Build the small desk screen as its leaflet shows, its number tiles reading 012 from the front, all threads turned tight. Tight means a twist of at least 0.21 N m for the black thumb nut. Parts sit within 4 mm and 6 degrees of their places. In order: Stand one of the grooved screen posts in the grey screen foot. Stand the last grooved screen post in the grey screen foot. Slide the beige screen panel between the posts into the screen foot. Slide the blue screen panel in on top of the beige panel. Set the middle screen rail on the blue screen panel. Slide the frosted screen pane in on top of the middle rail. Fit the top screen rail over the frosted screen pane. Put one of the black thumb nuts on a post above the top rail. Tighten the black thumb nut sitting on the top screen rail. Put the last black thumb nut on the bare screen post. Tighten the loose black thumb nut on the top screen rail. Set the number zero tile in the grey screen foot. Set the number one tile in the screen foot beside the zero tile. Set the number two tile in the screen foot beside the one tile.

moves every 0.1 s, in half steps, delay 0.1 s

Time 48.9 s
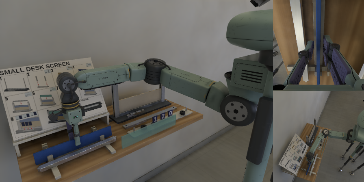C521 R434618418500600500441500581021e517557453

hold
R500500500500500500478
hold
hold
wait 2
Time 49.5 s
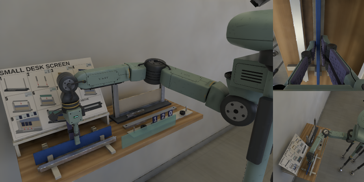C521 R434618418500600500441500581008e517557453

hold
hold
hold
R500494500
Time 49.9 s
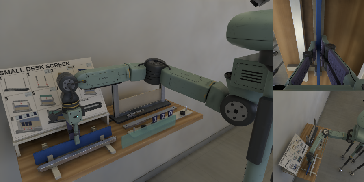C521 R434618418500600500441500581007e517557453

R500484500
R500466500
R503448501
R511432509
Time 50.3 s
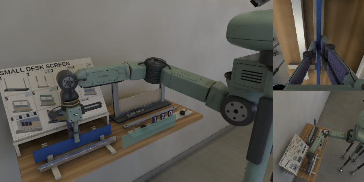C521 R434614418500600500441500581007e517555453

R524426522
R542428537
R559436550
R571442561
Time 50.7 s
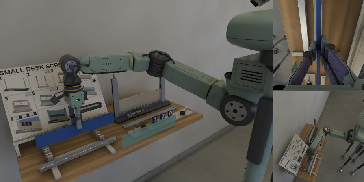C521 R439600422499600500441499581007e522548455

R574450564
R576452565
R580452568
R582450570
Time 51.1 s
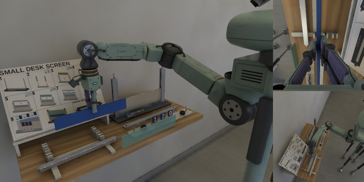C521 R453589435499600500441499581007e538542466

R580450570
R577452567
R580452568
R580450568
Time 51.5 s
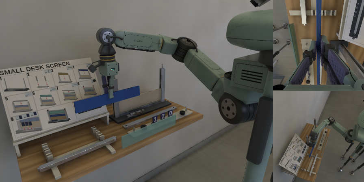C521 R470579449499600500441499581007e555537474

R579450566
R580450568
R580452568
R580452570
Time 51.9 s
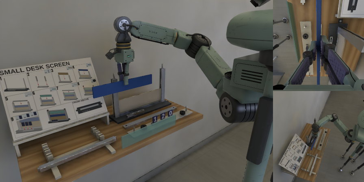C521 R486568463499600500441499581007e571534477

R575454568
R571456573
R565462582
R552472588
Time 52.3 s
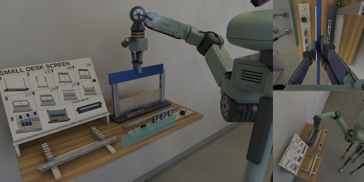C521 R501559478499600500441500581007e585533478

R535482592
R512492593
R492498591
R475506578
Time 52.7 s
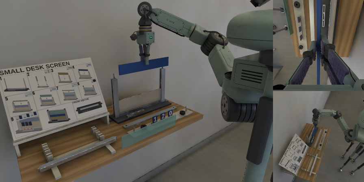C521 R509554497500600499441500581007e588533478

R468516563501500502500
R470522544
R478526528
R486524515501500502500
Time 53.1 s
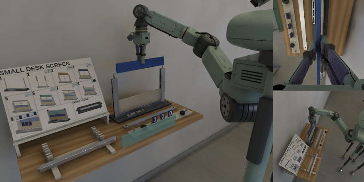C521 R504557511499600499441501581007e579535479

R492518507
R497510503
hold
hold
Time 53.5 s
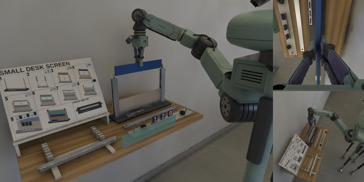C521 R502560513498600499441500581007e578537480

hold
R500504500
R500508500501500502500
R500510500
R502510499
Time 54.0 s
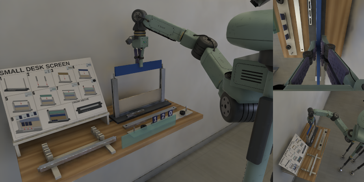C521 R502561513498600499441500581007e578538480

R502506499
R503504501
R503504501499500498500
R500506500501500497500
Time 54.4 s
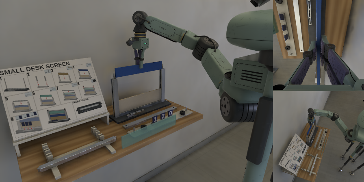C521 R502563513498600499441499581007e579539480

R497506499501500497500
hold
hold
hold
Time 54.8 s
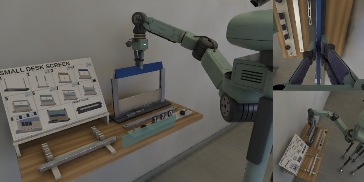C521 R502564513499600500441500581007e579539480

R499508498
R499520498
R500540500
R501556502
R501572502
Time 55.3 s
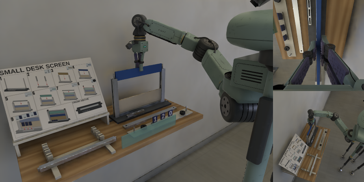C521 R502568513499600500441500581007e580541481

R500580500
R500582500
R500574500e519518506
R500558500e515504501
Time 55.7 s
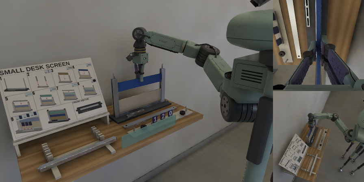C521 R502584513499600500441500581007e585549484

R500540500e509504501
R499524498e505510503
R500512500
hold
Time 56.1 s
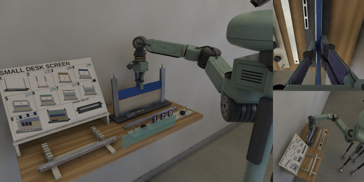C521 R502594513499600500441500581007e587550485

hold
R500502500500500500521
hold
hold
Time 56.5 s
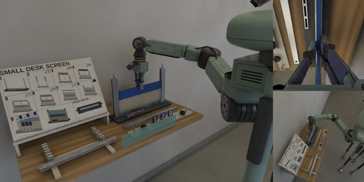C521 R502595513500600500441500581009e587551485

hold
hold
hold
hold
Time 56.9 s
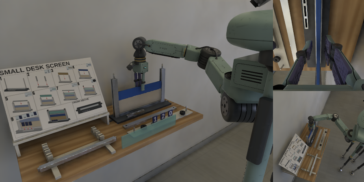C521 R502595513500600500441500581028e587551485

hold
R500490500
R500480500
R501464496
R503452489500500500514
R509452470
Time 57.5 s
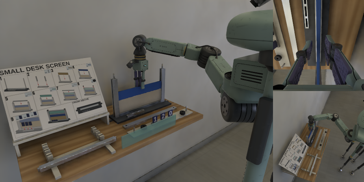C521 R502591513499600500441500581028e586549484

R515462451
R522480425500498500500
R525496405
R517508399
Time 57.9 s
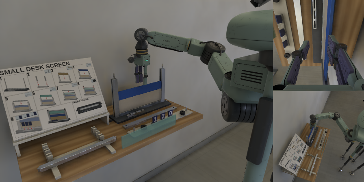C521 R505583503499600501440499580042e591544483

R503514400497500499500
R480518408
R460522412
R439526413
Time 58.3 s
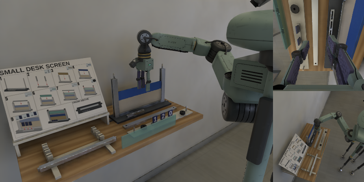C521 R506585483499600501440499580042e595543482

R428528416
R424528418
R425528420
R422528418
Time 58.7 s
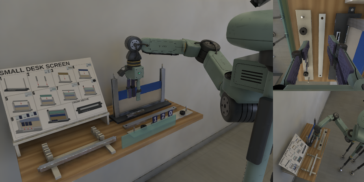C521 R493591465500600500440500580042e581542482

R422526418
R425526422
R425526422
R425526422
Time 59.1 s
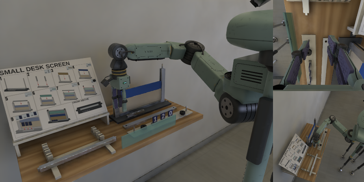C521 R477596448500600500440500580042e562542478

R425528422
R425528422
R422528418
R425526420
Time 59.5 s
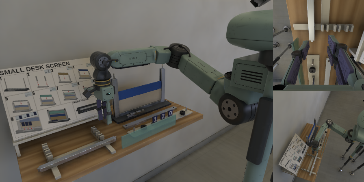C521 R462602431500600500440500580042e543544471

R427526421
R432524430
R442522439
R458516457
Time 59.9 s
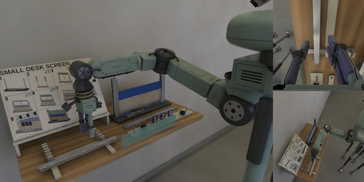C521 R447607415500600500440500580042e526548459

R474510473
R488502489
hold
hold
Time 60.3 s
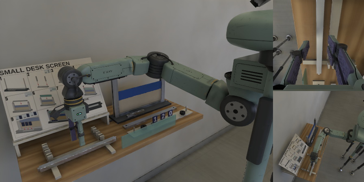C521 R441610408500600500440500580042e519550453

hold
R498510501
R499522503500500500491
R499538503
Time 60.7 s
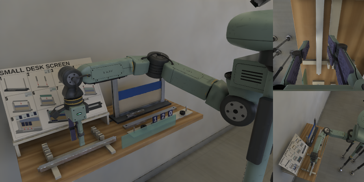C521 R441610408500600500440500580042e519550453

R499550504
R501554502
R501550502
R501536502
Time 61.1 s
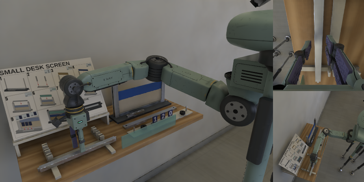C521 R441620409500600500440500580033e519555454

R498520501
R500508500
hold
hold
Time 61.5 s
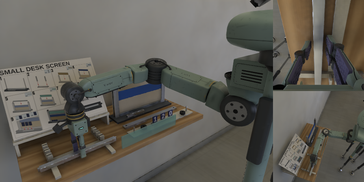C521 R441625409500600500440500580033e518557454

hold
R500500500500500500467
hold
hold
hold
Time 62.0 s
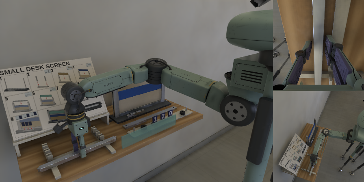C521 R441625409500600500440500580027e519557455

hold
hold
hold
hold
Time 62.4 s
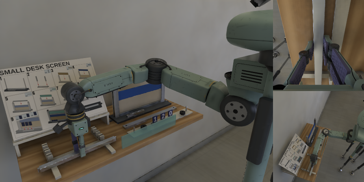C521 R441625409500600500440500580019e519557455

R500494500
R500484500
R501466502
R501446504
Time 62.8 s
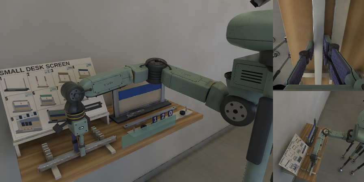C521 R441624409500600500440500580019e519556455

R509432509
R523426524
R537426542
R553438558
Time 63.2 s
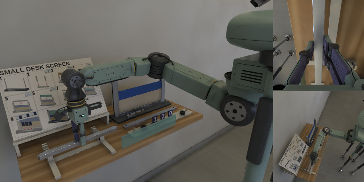C521 R443611411499600500440500580019e522550456

R565444569
R569450574
R569452574
R571454575
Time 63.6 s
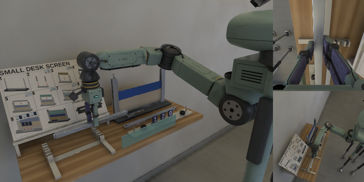C521 R455599425499600500440499580019e536543466

R572452577
R572452577
R570452578
R570452576
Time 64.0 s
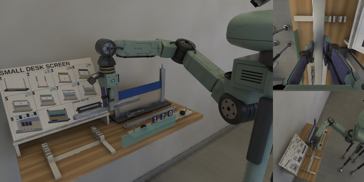C521 R470589441499600500440500580019e554539474

R570452576
R571452575
R571452575
R570452576
